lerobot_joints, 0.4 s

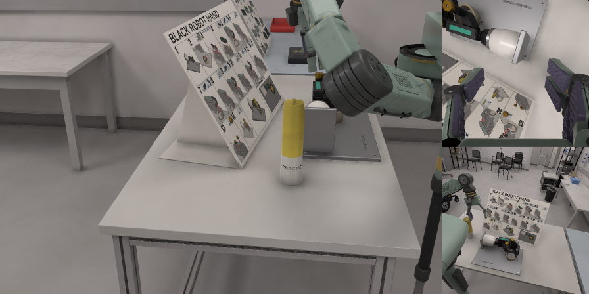R joints -61 105 45 119 38 105 86, 487 -64 289, -15 -26 -95, -28 94 -22, 85. Torso joints 620. Base. Camera 512 1155 609, 15 -89 -43, -99 -16 -2
{"j1.pos": -61.3, "j2.pos": 104.7, "j3.pos": 45.2, "j4.pos": 119.0, "j5.pos": 38.3, "j6.pos": 105.2, "j7.pos": 86.0, "grip.pos": 71, "t1.pos": 619.6, "forward.pos": 0.0, "left.pos": 0.0, "turn_left.pos": 0.0}

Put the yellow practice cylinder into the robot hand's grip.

{"j1.pos": -78.6, "j2.pos": 104.5, "j3.pos": 55.2, "j4.pos": 111.9, "j5.pos": 35.4, "j6.pos": 106.1, "j7.pos": 81.9, "grip.pos": 71, "t1.pos": 620.3, "forward.pos": 0.0, "left.pos": -0.1, "turn_left.pos": 0.0}
